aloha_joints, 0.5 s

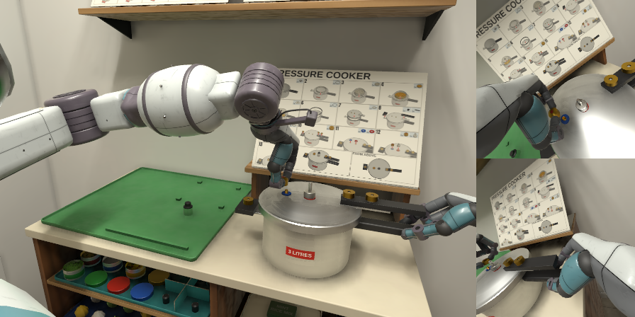R joints 98 61 -53 81 126 -58 9, 829 -327 107, -20 80 -57, 97 25 0, 11, tips 25 36 153, 25 80 154, 9 55 78. L joints 131 23 -81 103 60 -98 84, 772 -53 158, -1 1 -100, -99 -17 0, 8, tips 25 -38 133, 27 -77 135, 9 -56 79. Torso joints 288. Base. Camera 137 -352 455, 79 52 -32, 56 -83 1
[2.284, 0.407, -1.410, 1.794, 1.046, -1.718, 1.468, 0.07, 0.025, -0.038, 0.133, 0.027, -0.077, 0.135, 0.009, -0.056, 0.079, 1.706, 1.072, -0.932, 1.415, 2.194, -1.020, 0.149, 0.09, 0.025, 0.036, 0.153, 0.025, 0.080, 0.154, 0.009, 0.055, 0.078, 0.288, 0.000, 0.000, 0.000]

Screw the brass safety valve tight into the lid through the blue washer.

[2.277, 0.382, -1.411, 1.811, 1.038, -1.736, 1.503, 0.00, 0.027, -0.050, 0.128, 0.029, -0.065, 0.130, 0.009, -0.056, 0.079, 1.707, 1.073, -0.933, 1.419, 2.193, -1.020, 0.153, 0.00, 0.029, 0.065, 0.143, 0.029, 0.050, 0.142, 0.009, 0.055, 0.078, 0.289, 0.000, 0.000, 0.000]
